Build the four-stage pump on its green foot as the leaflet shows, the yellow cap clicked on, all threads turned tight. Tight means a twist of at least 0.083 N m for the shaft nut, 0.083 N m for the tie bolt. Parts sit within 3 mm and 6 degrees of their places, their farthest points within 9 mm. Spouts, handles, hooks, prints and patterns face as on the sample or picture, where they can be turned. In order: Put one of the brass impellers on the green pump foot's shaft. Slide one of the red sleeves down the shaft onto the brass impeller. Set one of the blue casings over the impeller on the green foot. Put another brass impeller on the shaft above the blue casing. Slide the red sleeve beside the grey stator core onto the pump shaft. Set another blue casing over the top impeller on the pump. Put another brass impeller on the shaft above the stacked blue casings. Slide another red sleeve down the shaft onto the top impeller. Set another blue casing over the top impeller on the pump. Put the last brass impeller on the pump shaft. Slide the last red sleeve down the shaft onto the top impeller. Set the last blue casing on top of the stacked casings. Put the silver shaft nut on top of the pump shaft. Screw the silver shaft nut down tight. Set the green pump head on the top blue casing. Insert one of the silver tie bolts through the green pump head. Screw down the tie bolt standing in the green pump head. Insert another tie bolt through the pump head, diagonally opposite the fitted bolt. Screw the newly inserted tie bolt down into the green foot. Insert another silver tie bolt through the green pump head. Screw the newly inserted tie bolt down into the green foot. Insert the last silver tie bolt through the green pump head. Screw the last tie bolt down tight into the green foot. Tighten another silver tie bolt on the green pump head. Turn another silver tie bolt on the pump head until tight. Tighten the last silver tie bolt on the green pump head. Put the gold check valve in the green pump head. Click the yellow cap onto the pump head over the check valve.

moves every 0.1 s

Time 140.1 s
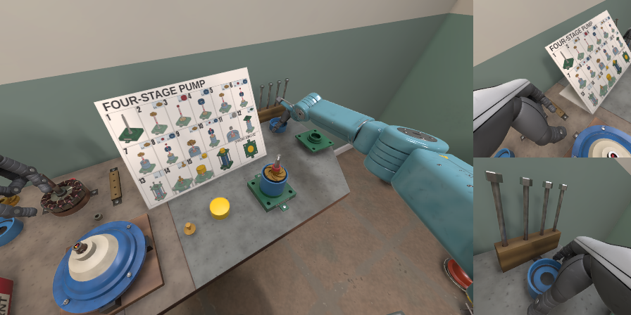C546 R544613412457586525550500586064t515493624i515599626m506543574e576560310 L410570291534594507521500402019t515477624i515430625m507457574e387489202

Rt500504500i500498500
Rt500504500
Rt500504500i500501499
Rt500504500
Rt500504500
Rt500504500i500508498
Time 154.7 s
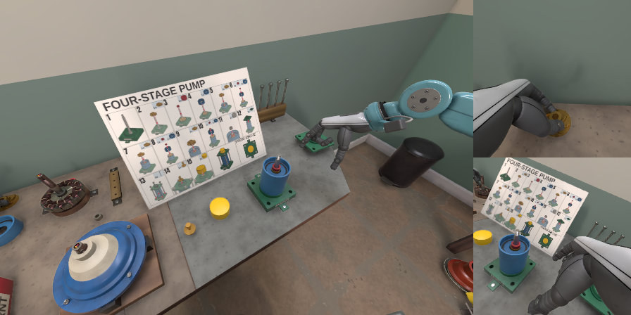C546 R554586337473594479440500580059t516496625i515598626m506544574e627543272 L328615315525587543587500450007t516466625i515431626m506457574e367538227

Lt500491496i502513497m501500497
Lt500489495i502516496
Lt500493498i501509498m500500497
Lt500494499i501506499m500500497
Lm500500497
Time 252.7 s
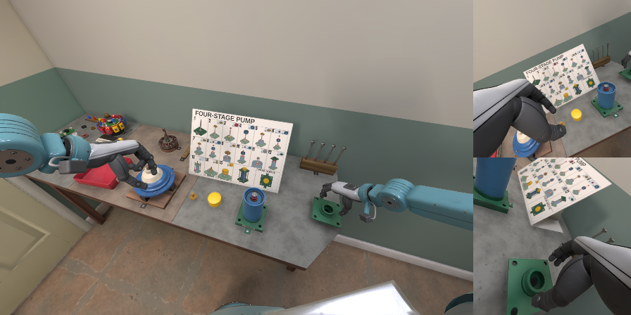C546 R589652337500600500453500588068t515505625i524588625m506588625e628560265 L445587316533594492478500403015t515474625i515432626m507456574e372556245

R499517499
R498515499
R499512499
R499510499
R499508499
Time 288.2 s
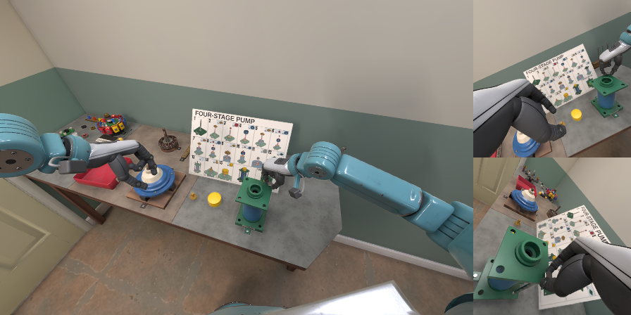C546 R527624340499600503434497575004t516534624i516560625m507545563e606584283 L445587316533594492478500403015t515474625i515432626m507456574e372556245

R498501502497521499500
R499501501499526500500
R500501499499535500500
R500501499500543500500
R500501499500540499500
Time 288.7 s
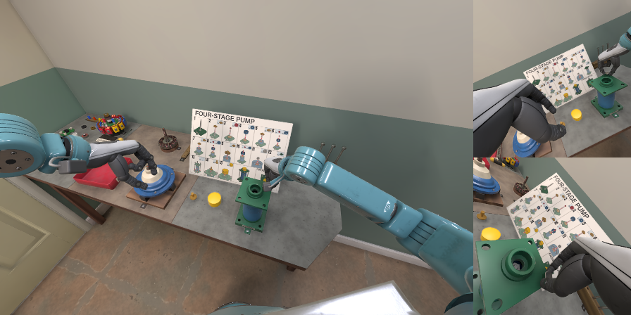C546 R527624340500600500483500599004t515533624i516560625m507545563e594593283 L445587316533594492478500403015t515474625i515432626m507456574e372556245

R500501499500531499500t501508497i502492497
R500501499500517500500t500503499i500497499
R500501499500506500500t500499500i500501500
R500501499t500498500
Rt501497500i500501500
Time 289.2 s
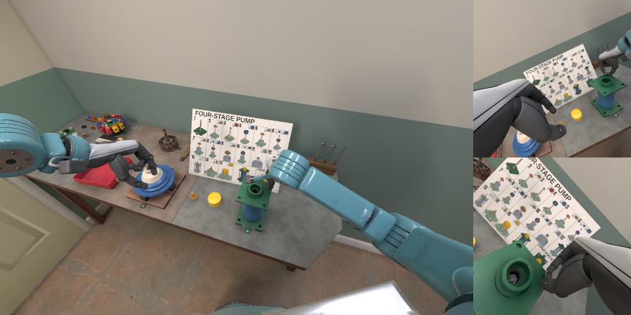C546 R527624340500600500512500599006t515533624i515562626m507545563e587598284 L445587316533594493478500403015t515474625i515432626m507456574e372556245

Rt501497500i500502499
Rt501493501i500505500m500500502
Rt500486501i499512500
Rt500478500i500515500m500499507
Rt500472499i500517500m500500506
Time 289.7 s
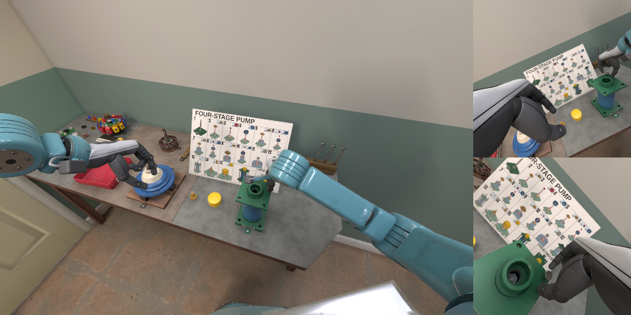C546 R527624340500600500512500599026t515518624i515575625m507544567e587598284 L445587316533594492478500403015t515474625i515432626m507456574e372556245

Rt500468497i500517500m500500506
Rt500468495i500518500m500500505
Rt500479497i500515500m500499504
Rt500498501
Rt499508504m500500502
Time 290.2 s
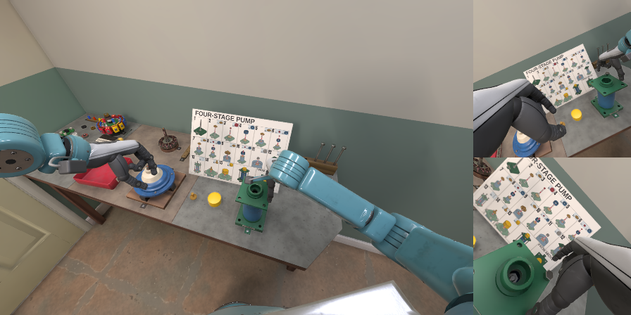C546 R527624340500600500512500599069t516487622i515598626m507544573e587598284 L445587316533594492478500403015t515474625i515432626m507456574e372556245

Rt499510503
R500500501
R500499506
R501498511
R502498513
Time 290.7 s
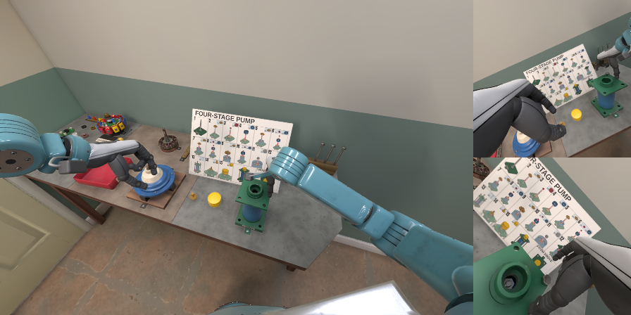C546 R527624343500600500512500599061t515495624i515598626m507544574e586597285 L445587316533594492478500402015t515474625i515432626m507456574e372556245

R502499513
R502500514
R501501514
R498501512
R495501510
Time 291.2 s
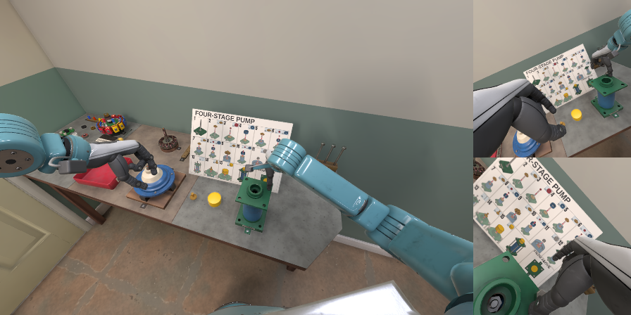C546 R527624350500600500512500599061t515495624i515598626m507544574e584596287 L445587316533594492478500403015t515474625i515432626m507456574e372556245

R495501508
R495500508
R497500509t501503501
R500500509
R503500509t500504501
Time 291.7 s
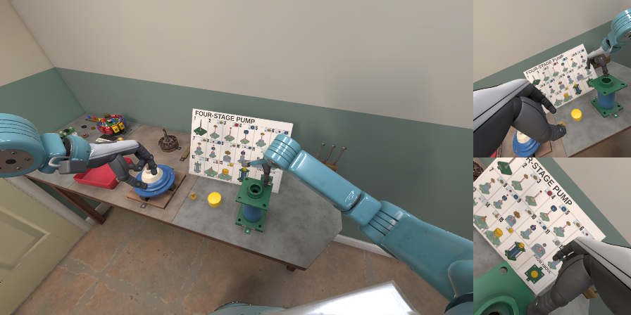C546 R525624354500600500512500599063t517493624i515598626m507544574e581595290 L445587316533594493478500403015t515474625i515432626m507456574e372556245

R505500508t499504501e503495504
Rt498504501
Rt496503500
hold
Rt495500500
Rt494499500
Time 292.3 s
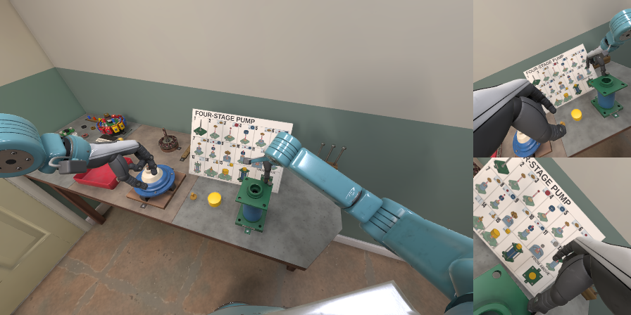C546 R526624356500600500512500599058t518498625i515598626m507544574e582594291 L445587316533594492478500403015t515474625i515432626m507456574e372556245

R504500501t494499499
R508500502t494498499
R511500501t493497499
R510500498t494495499
R508500494
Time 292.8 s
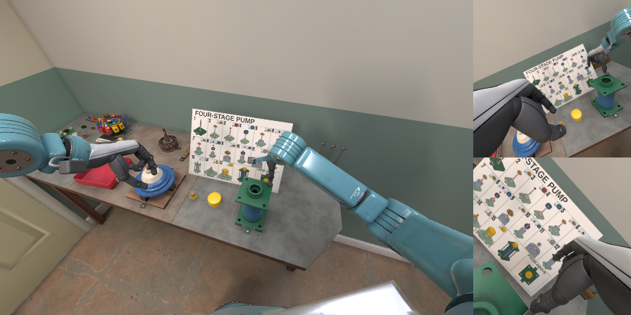C546 R529624356500600500512500599057t513499625i515598626m507544574e584594290 L445587316533594492478500403015t515474625i515432626m507456574e372556245

R506500492t498494498
R503500490t500494498
R500500491t503497499
R498500492t504499500
R496501493t504501501
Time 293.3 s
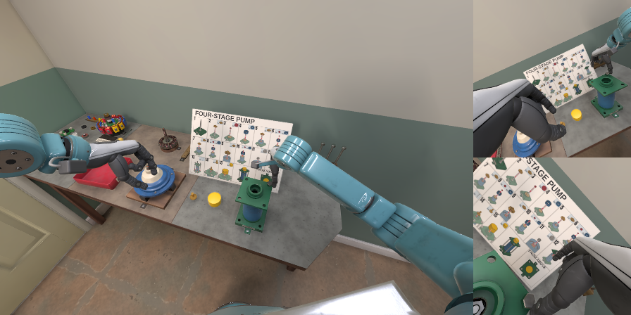C546 R531624352500600500512500599062t512494623i515598626m507544574e587594287 L445587316533594492478500403015t515474625i515432626m507456574e372556245

R494501494t503502501
R492500496t504502501
R491500499
R491500502t503502501
R493500505t503503501
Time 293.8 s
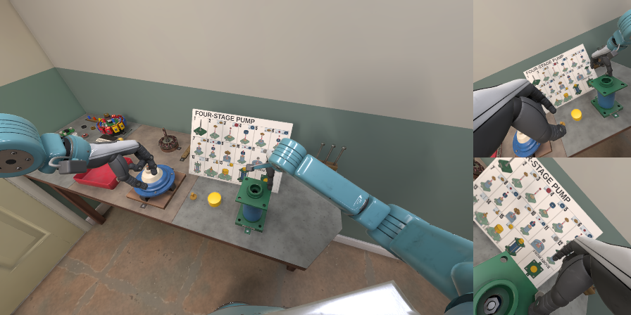C546 R527624350500600500512500599063t515493624i515598626m507544574e584596288 L445587316533594493478500403015t515474625i515432626m507456574e372556246

R494500506
R496500508
R498500509t500504501
R501500509t499504500
R504500508t498504500
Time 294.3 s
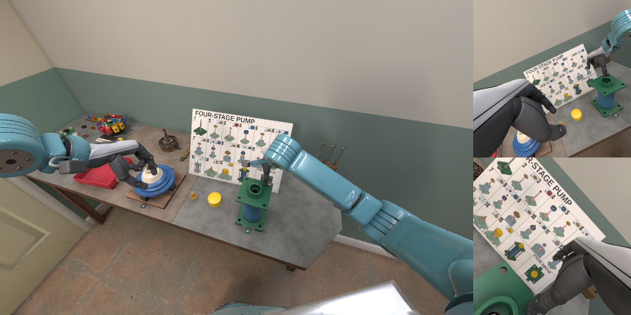C546 R525624354500600500512500599061t518495625i515598626m507544574e582595290 L445587316533594492478500403015t515474625i515432626m507456574e372556245

R507500507t497503500
R509500505
R510500502t495500500
R511501498t494499499
R509500495t495497499
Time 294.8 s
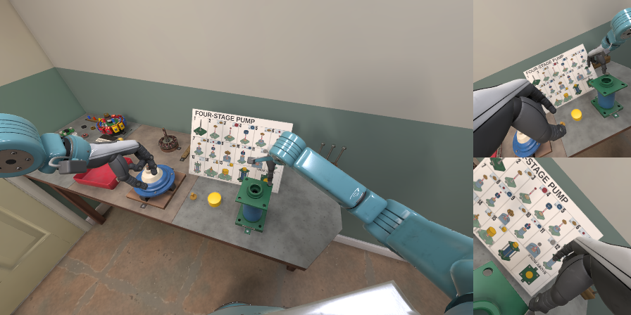C546 R530624356500600500512500599056t516500625i515598626m507544574e584594289 L445587316533594492478500403015t515474625i515432626m507456574e372556245

R506500492t496496499
R504501490t497493499
R501500490t499493499
R497500492t501494499
R495500493t502496500
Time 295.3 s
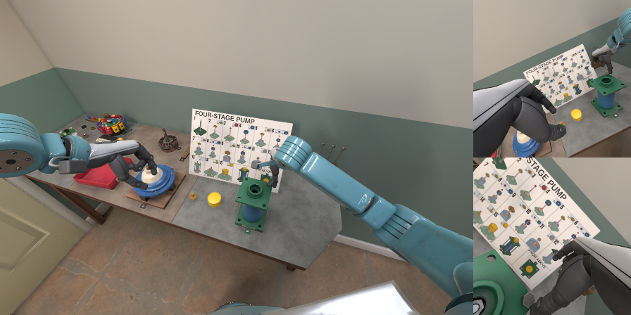C546 R531624352500600500512500599062t512494624i515598626m507544574e587595287 L445587316533594492478500403015t515474625i515432626m507456574e372556245

R493500495t503500500
R493500497
R492500499t503503501
R492500502t503503501e494499505
R492500504t503503501e494498506
